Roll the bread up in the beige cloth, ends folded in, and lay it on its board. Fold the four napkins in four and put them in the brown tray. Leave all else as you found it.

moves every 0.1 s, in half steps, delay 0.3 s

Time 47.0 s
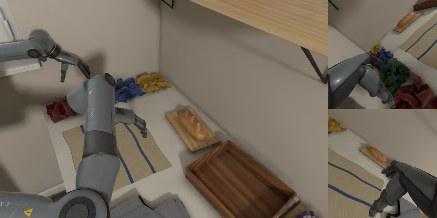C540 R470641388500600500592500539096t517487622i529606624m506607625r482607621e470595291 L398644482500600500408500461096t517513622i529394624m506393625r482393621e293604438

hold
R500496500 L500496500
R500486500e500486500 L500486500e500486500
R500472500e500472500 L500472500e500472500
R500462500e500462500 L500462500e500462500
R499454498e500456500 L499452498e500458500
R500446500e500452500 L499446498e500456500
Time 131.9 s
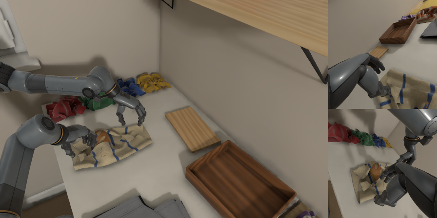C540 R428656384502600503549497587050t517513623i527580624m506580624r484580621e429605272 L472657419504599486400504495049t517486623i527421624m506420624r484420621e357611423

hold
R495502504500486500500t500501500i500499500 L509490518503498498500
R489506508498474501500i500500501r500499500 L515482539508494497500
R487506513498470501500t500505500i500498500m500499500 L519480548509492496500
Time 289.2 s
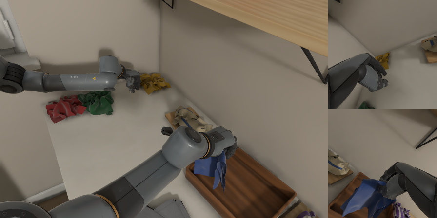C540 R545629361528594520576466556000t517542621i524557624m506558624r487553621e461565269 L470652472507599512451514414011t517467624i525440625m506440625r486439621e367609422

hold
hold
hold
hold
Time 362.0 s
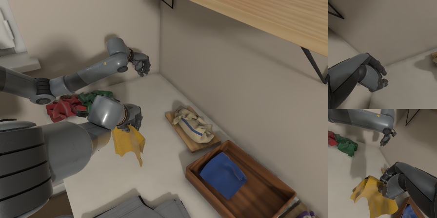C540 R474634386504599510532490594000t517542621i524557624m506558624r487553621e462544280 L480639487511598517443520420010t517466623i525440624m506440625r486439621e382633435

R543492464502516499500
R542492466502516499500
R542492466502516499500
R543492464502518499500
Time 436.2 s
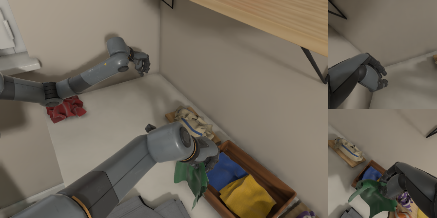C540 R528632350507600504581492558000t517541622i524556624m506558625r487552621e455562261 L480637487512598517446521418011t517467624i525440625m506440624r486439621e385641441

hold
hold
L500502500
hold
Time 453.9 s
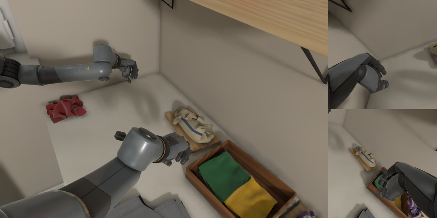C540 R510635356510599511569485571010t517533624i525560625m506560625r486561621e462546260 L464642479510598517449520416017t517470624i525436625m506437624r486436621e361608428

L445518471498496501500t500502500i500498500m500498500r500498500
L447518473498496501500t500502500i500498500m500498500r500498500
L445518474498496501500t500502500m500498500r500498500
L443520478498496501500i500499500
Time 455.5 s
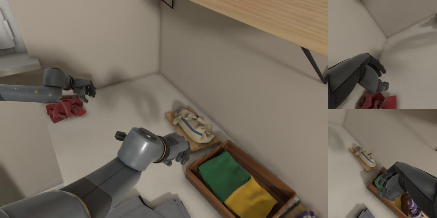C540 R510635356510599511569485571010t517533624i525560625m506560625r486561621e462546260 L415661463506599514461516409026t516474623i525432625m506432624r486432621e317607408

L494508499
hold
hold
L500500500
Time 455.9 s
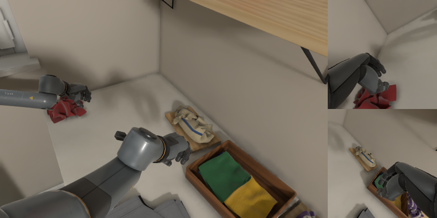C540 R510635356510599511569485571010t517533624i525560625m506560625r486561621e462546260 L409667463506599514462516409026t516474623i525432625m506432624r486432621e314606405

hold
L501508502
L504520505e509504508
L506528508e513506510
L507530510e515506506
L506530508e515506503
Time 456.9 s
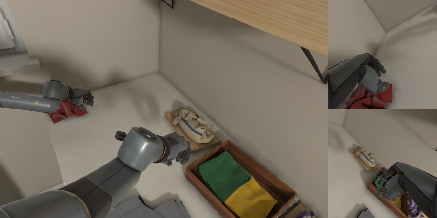C540 R510635356510599511569485571010t517533624i525560625m506560625r486561621e462546260 L411675465506599514462516409026t516474623i525432625m506432624r486432621e317607406

hold
hold
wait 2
L500502500
L500504500
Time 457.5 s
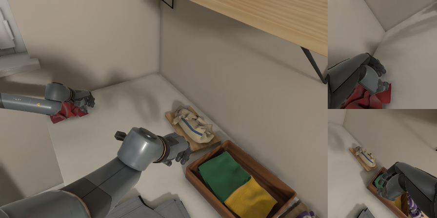C540 R510635356510599511569485571010t517533624i525560625m506560625r486561621e462546260 L411677465506599514462516409026t516474623i525432625m506432624r486432621e318608407

L500504500
L500504500
hold
L500504500
hold
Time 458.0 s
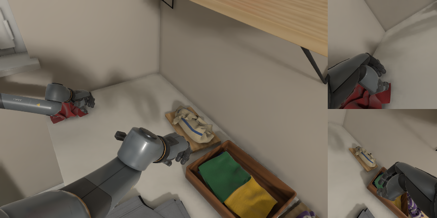C540 R510635356510599511569485571010t517533624i525560625m506560625r486561621e462546260 L411678465506599514462516409026t516474623i525432625m506432624r486432621e318608407

L503504500
L518504494500504500500t501501500
L535504483500508500500
L544504479500510500500
L544504479500512500500t501502501
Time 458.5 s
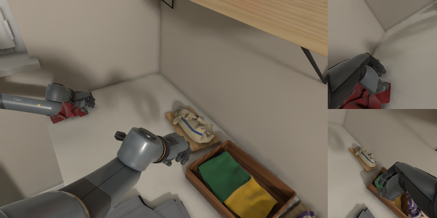C540 R510635356510599511569485571010t517533624i525560625m506560625r486561621e462546260 L412678465506599514462516409025t516474623i525432625m506432624r486432621e319608407

L544504479500512500500
L544504479500512500500
L544504479500512500500
L546504478500512500500t501503501
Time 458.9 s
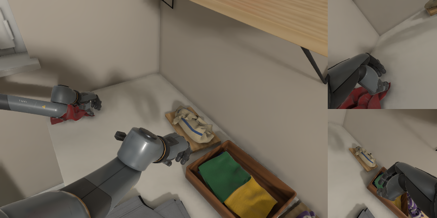C540 R510635356510599511569485571010t517533624i525560625m506560625r486561621e462546260 L421678461507599514454516412025t516473623i525432625m506432624r486432621e323610408

L544504479500512500500
L544504479500512500500
L544504479500512500500t502502500
L544504479500512500500
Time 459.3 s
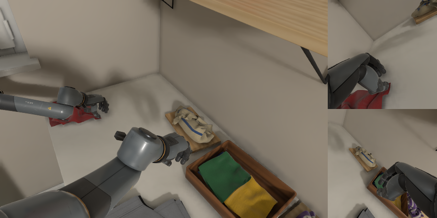C540 R510635356510599511569485571010t517533624i525560625m506560625r486561621e462546260 L431678456508599513447516417026t516474624i525432625m506432624r486432621e329611409

L545504476500512500500
L545502476500512500500
L543502477500510500500
L543502474500510500500
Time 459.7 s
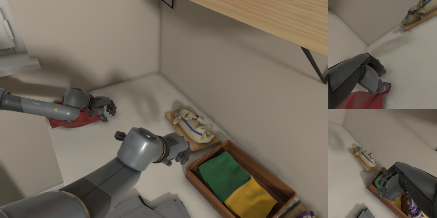C540 R510635356510599511569485571010t517533624i525560625m506560625r486561621e462546260 L441678452509599512439515422026t517475624i525432625m506432624r486432621e335613410

L543502474500512500500
L543502477499512498500t500501500
L543502477499512498500
L542502476500512500500t500500501
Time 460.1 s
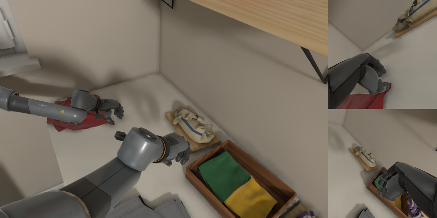C540 R510635356510599511569485571010t517533624i525560625m506560625r486561621e462546260 L450678446510599512433515427027t518475624i525432625m506432624r486432621e341614411

L543502477500510500500
L543502477500510500500
L542502476502512499500
L543502477502512499500t500500499
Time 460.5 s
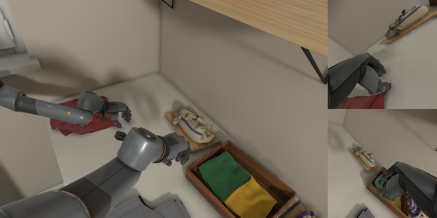C540 R510635356510599511569485571010t517533624i525560625m506560625r486561621e462546260 L459678441511599510427515433027t517475624i525432625m506432624r486432621e348614412

L543502477500510500500
L542500476499510498500
L542498476499512498500
L540498480500512500500
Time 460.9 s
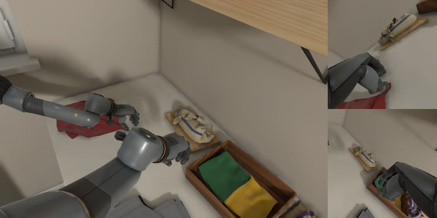C540 R510635356510599511569485571010t517533624i525560625m506560625r486561621e462546260 L469678436512599510422515440026t517474624i525432625m506432624r486432621e356614412

L525498486
hold
L498500501
hold
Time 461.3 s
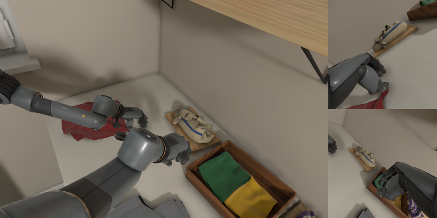C540 R510635356510599511569485571010t517533624i525560625m506560625r486561621e462546260 L478678431512599508417515446026t517475623i525432625m506432624r486432621e363613412

R497500502498500501500t500498500i500503500m500503500r500502500 L498496501
R481508517498502501500t500496500i500504500m500504500r500503500 L500482500
R463516534498506501500t500498500i500502500m500502500r500502500 L500464500
R453520541497508502500t500495500i500505500m500505500r500505500 L498458504
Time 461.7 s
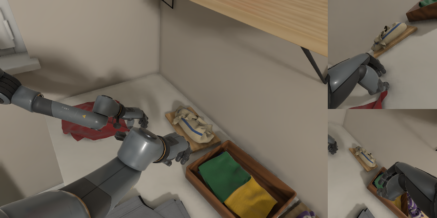C540 R510635356510599511569486571011t517533624i525560625m506560625r486561621e462546260 L478678431513599508417515446026t517475623i525432625m506432624r486432621e364613412

R452520542497508502500t500498500i500502500m500502500r500502500 L497460510
R453520544497508502500t500493500i501507500m500507500r499507500 L496464518
R454520542497508502500t500498500i500502500m500502500r500501500 L494470525500498500500
R453520541498508501500t500494500i501506500m500506500r499506500 L491474532
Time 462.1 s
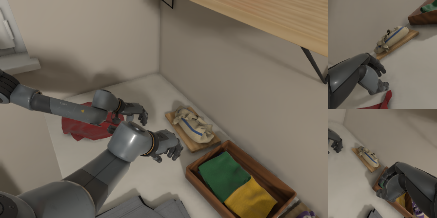C540 R502638363508599508572488569020t516529624i525565625m506565625r486565621e463549264 L477671431513599508417515446026t517475623i525432625m506432624r486432621e362613413

R453520541498508501500t500498500i500501500m500501500r500501500e508524540 L490476536500498500500
R453520541497508502500t500493500i501506500m500506500r499507500e508520544 L490476536500498500500
R454518542497506502500t500498500i500501500m500501500r500501500e506524544 L491476537498496501500
R454520542498506504500t500494500i501506500m500506500r499506500e501530544 L489478538
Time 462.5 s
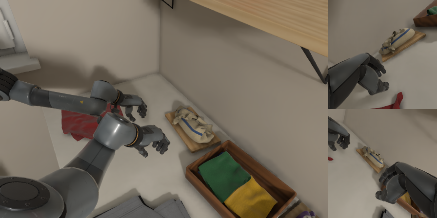C540 R491643372507600506576490564030t516524624i526570625m506570625r485570621e465555271 L476664437513599508418515446026t517475623i525432625m506432624r486432621e360613415

R454520542500508503500t501499500i500501500m500501500r500501500e500530546 L491476537500498500500
R457520543498506501500t501494500i501506500m500507500r499506500e498528550 L489478538500496500500
R457522543498504501500t500498500i500501500m500501500r500501499e495528549 L490478536
R458520544498504501500t500493500i501506500m500506500r499506500 L489478538500498500500
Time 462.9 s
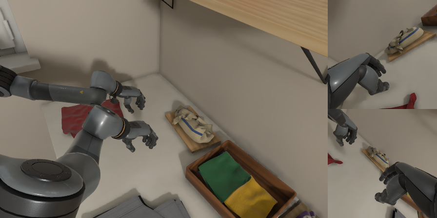C540 R481647381505600504580494560039t516519624i526575625m506575625r485575621e466561281 L474659446512599508419515444026t517475623i525432625m506432624r486432621e359612420

R458522544498504501500t500498500i500501500m500501500r500501500 L489480538501498502500i500499500
R458522544500504503500t500494500i501507500m500506500r499506500 L489482538501496502500
R458522544500504503500t500499500i500502500m500501500r500501500 L489486538500494500500t500501500i500499500m500499500r500499500
R457520546498504501500t500494500i501506500m500506500r499506500e483524553 L488488540500494500500i500499500e495492519
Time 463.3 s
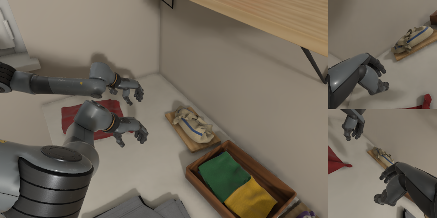C540 R472652391505600502582495557049t517514624i526579625m506579625r484580621e465567292 L471654454512599508420514442026t517475623i525432625m506432624r486432621e357610423

R457520546498504501500t500498500i500501500m500502500r500502500e481522555 L484490542500494500500t500502500i500499500m500498500r500498500
R458522544498504501500t500493500i501506500m500507500r499507500e477524553 L486492544500492500500i500499500
R458522544498504501500t500498500i500502500m500502500r500502500e473524551 L487494543500492500500i500498500m500498500r500498500
R458522544500504500500t500493500i501507500m500507500r499507500e470524550 L488492540500494500500t500501500
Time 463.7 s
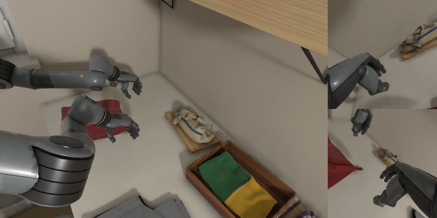C540 R462657402503600501584497554059t517509624i527584625m506584625r484585621e460575306 L468651464511599509423514438029t517476623i526431625m506431624r485431621e356608428

R461522545501506502500t500497500i500503500m500503500r500503500e468524550 L486492541500494500500t500501500
R463524544500506503500t500492500i501507500m500508500r499507500e463522551 L484494542500492500500i500499500m500499500r500499500
R464526545498506501500t500491500i501508500m500509500r499508500 L486492544500492500500t500502500i500499500m500499500r500499500
R467530545500508500500 L487492543500494500500m500499500r500499500
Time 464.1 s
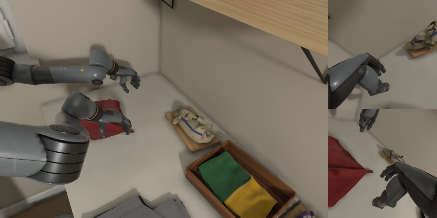C540 R454661410502600500586498552069t517504624i527590625m506590625r484590621e456579314 L466650472511599509425514435032t517477623i526429625m506429624r485429621e355607430

R470532540500508500500 L487492543500494500500t500502500i500498500m500498500r500498500
R474536535500506500500i500501500 L486492541500492500500
R481538527 L488492537500494500500i500499500m500499500
R489524516 L493496523500496500500
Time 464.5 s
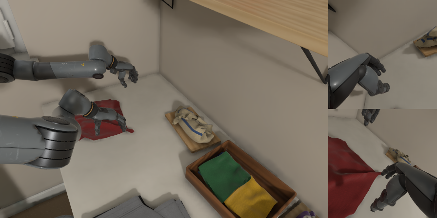C540 R445668421501600499589500546087t516495624i528598625m506599625r483598621e444585328 L462648483510599509429514430035t517479623i526428625m506428625r485427621e355605433

hold
hold
hold
hold
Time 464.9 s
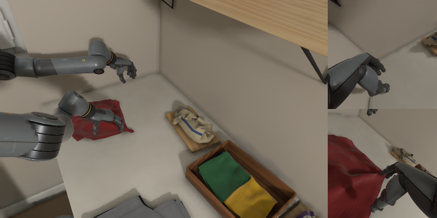C540 R442674425501600499589500545088t517495624i528599625m506599625r483598621e437588333 L460647488510599509432514428036t516479623i526427625m506427625r485426621e355604435

hold
R500516503503510500500
R501530504503516500500
R498524504501512502500
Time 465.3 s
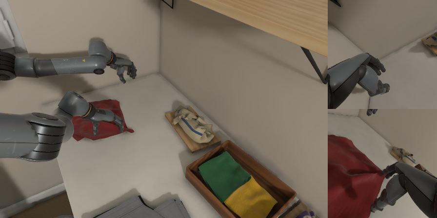C540 R443674425501600499589499545088t517495624i528599625m506599625r483598621e437588333 L461647488510599510432514428036t517479623i526427625m506427625r485426621e355604435

R498508501500504500500
R500500500
hold
hold
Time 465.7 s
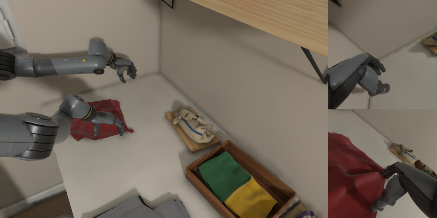C540 R443678426500600501593500538088t517495624i528599625m506599625r483599621e432590335 L461647488510599510432514428036t517479623i526427625m506427625r485426621e355604434

R500502500
R500506500
R499506498
R502504499
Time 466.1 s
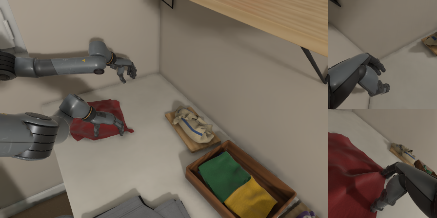C540 R443678426501600501593499538088t517495624i528599625m506599625r483599621e431590335 L461647488510599510432514428036t517479623i526427625m506427625r485426621e355604434

R502504499
R499506498m500500499
hold
R500504497
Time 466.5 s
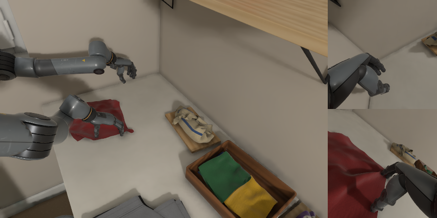C540 R443679426501600501593499538088t517494624i528599625m506599625r483599621e431590335 L461647488510599510432514428036t517479623i526427625m506427625r485426621e355604434

R510502487t501500499m500499500
R522502476500498500500
R529504468
R529504468500496500500
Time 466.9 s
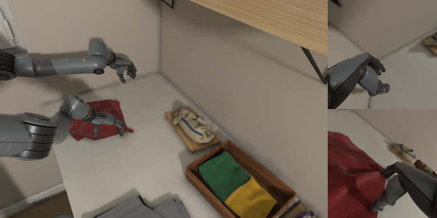C540 R443679426500600501593499538088t517494624i528599625m506600624r483599621e431590335 L461647488510599510432514428036t517479623i526427625m506427625r485426621e355604434

R527504469t499500500
R528504471500498500500
R527504469500498500500m500500501
R529504468500498500500t499501501
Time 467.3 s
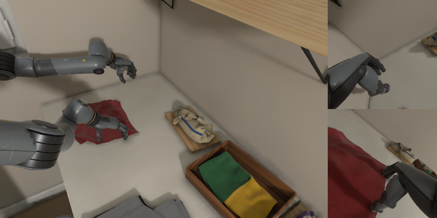C540 R448679420501600501592499540088t518494623i528599625m506599624r483599621e437590330 L461647488510599510432514428036t517479623i526427625m506427625r485426621e355604434

R529506468500498500500
R529506468498496501500t500502501
R527506467
R529506468500498500500
